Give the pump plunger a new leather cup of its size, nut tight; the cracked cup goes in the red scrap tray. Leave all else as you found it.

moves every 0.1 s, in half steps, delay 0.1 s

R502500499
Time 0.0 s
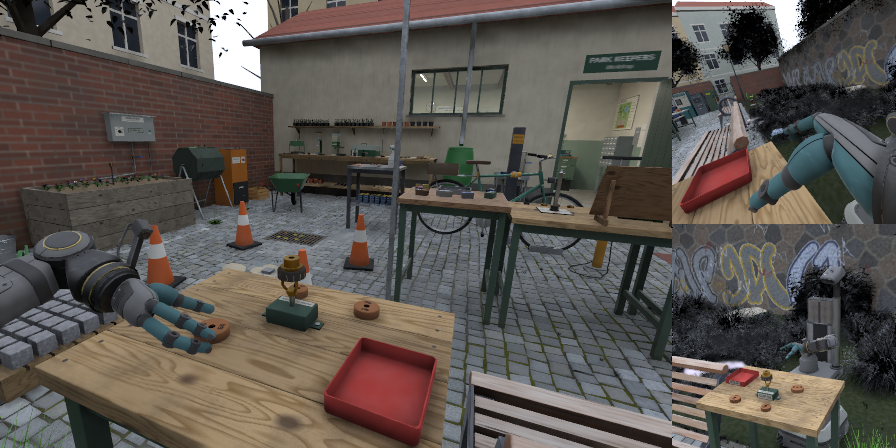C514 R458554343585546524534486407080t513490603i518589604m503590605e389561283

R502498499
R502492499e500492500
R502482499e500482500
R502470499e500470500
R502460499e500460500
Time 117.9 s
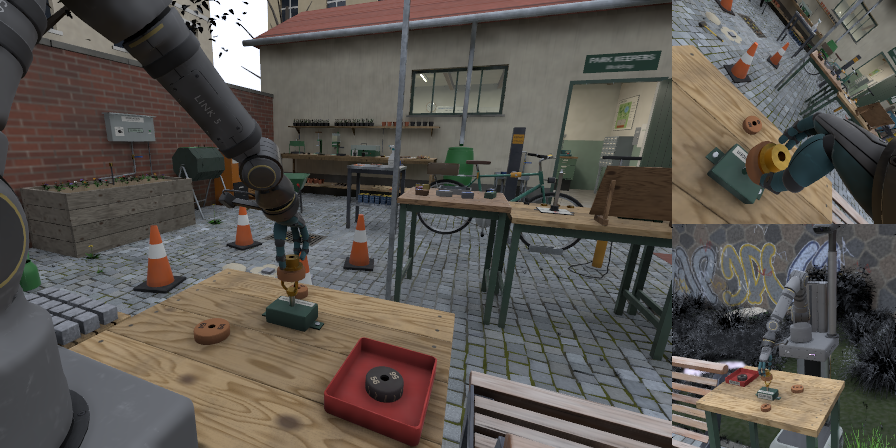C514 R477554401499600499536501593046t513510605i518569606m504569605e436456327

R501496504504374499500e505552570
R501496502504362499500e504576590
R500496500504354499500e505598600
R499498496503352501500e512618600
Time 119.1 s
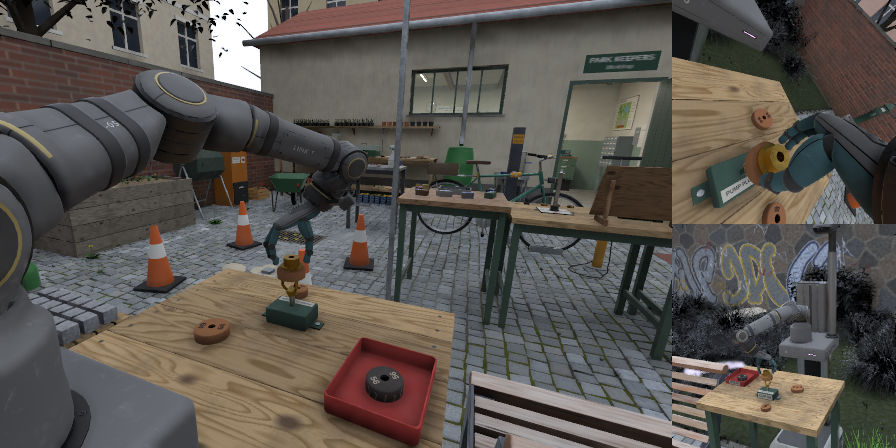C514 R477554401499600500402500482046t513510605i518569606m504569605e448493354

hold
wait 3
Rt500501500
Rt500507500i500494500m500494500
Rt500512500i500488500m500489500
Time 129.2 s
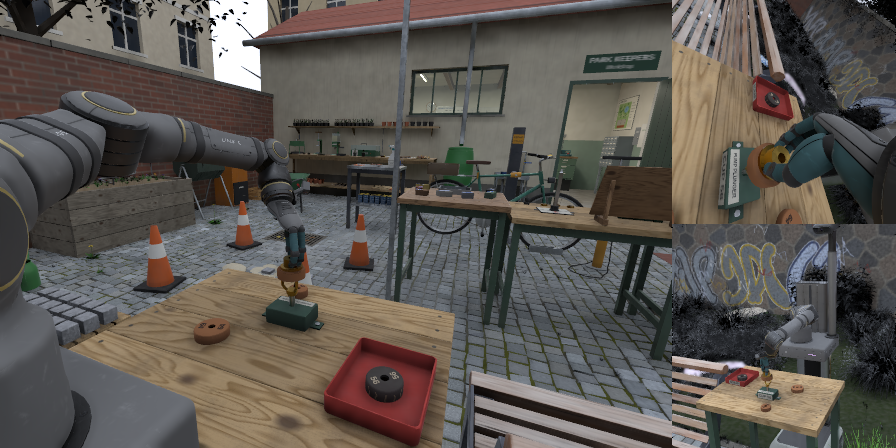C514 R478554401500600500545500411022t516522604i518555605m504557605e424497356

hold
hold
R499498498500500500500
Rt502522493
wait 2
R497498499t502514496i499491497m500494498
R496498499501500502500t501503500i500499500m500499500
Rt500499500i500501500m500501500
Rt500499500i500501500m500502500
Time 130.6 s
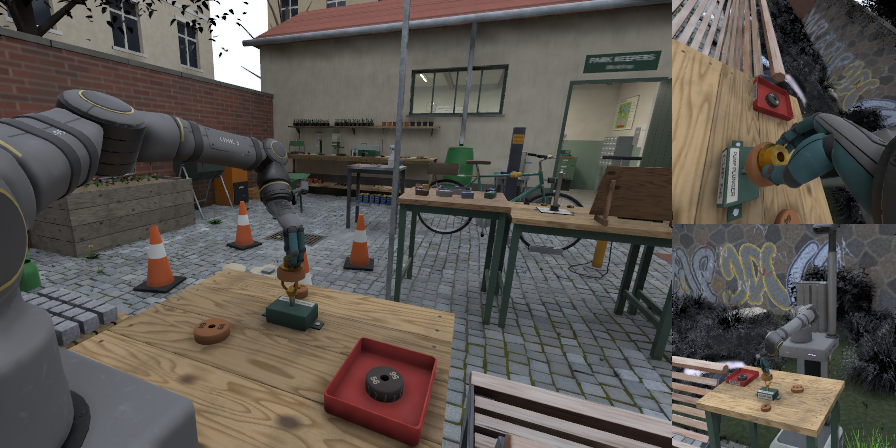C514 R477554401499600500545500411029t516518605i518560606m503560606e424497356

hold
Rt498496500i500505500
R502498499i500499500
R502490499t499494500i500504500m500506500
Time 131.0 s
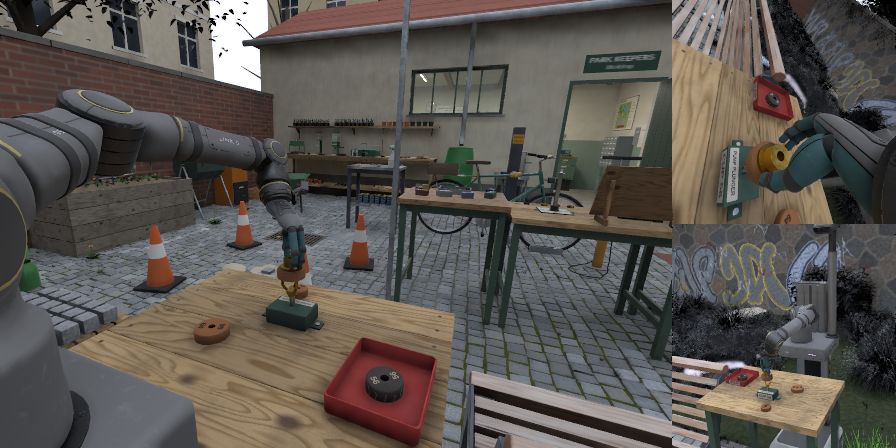C514 R477554401499600500546500411046t514510605i517570605m503568606e424497356

R501480497t499492500i500507500m500508500
R500458494501496497500
R496438489504492494500i500503500
R490416476512474481500
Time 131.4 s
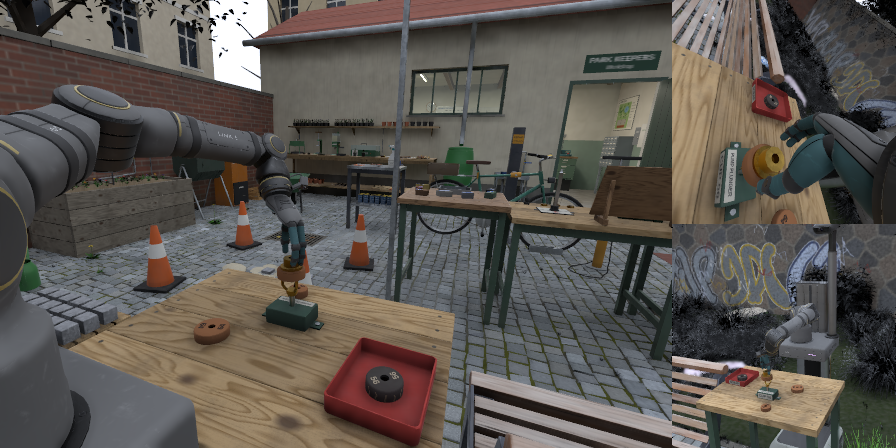C514 R477550401500600500546500411060t512503605i518576606m503576606e424496356

R482402460521456469500
R474398439529440462500
R470404421535432460500
R470420415532438465500
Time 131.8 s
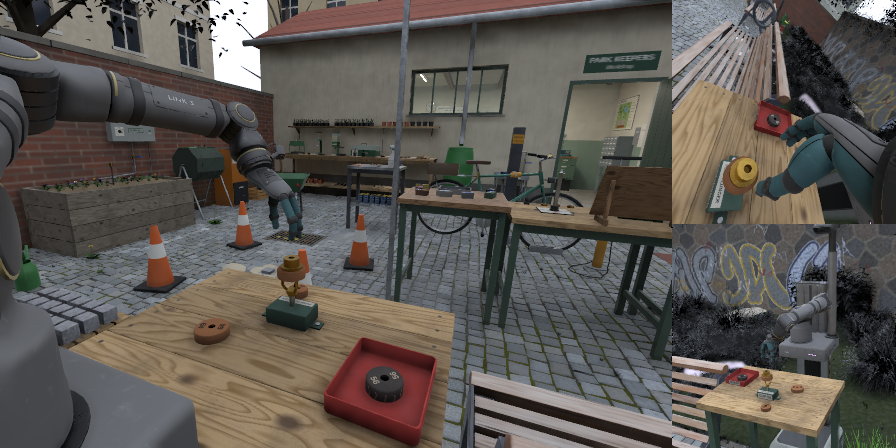C514 R475535395514598514566502425061t512502605i518576606m503576606e407485346

R474440420529448473500
R480460437519466483500e444460382
R487476456
R493486475503492497500
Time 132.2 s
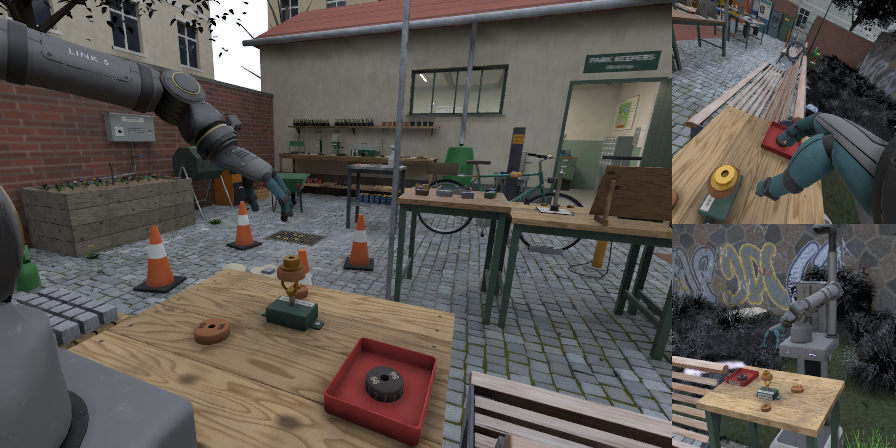C514 R471525384521592534584501445061t512502605i518576606m503576606e390474322

hold
hold
R502500499500500500500
hold
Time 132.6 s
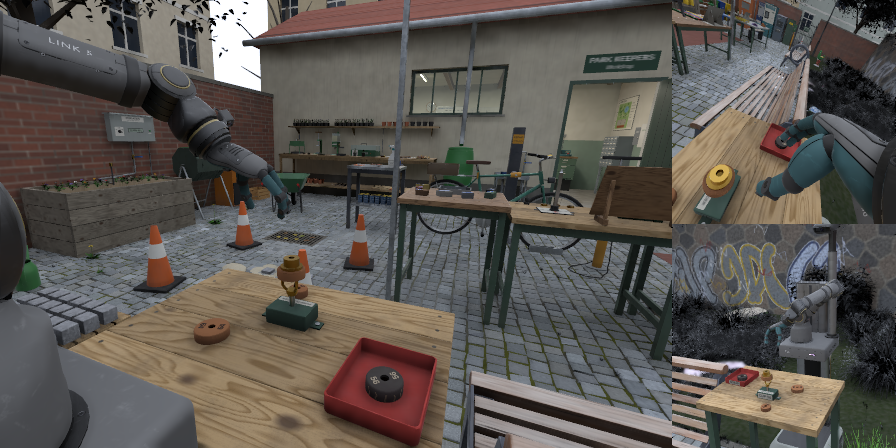C514 R470524382521591535585501447061t512502605i518576606m503576606e388472316

hold
hold
hold
hold
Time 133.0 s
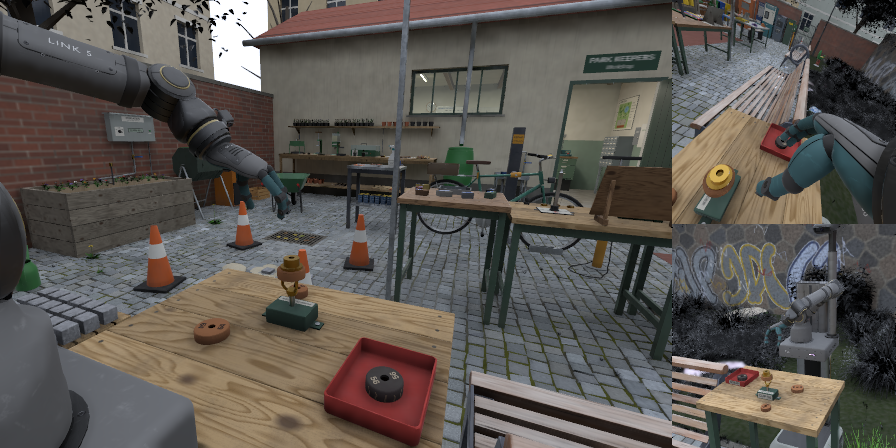C514 R470524382521591535585501447061t512502605i518576606m503576606e388472316

hold
hold
hold
hold
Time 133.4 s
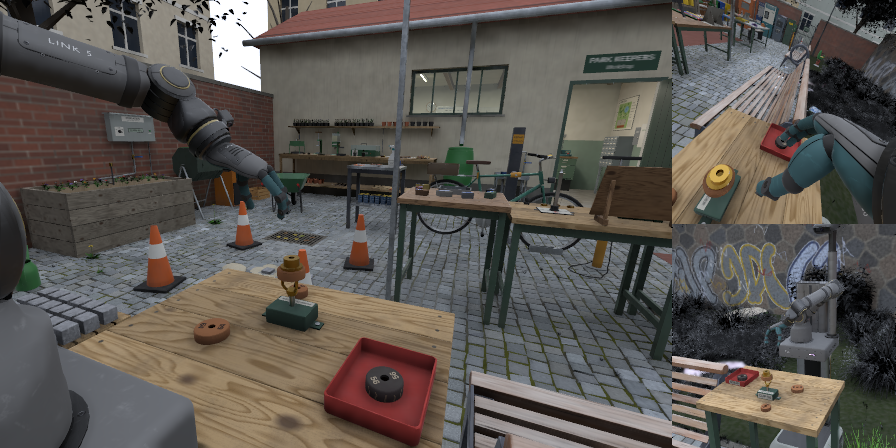C514 R470524382521591535585501447061t512502605i518576606m503576606e388472316

done
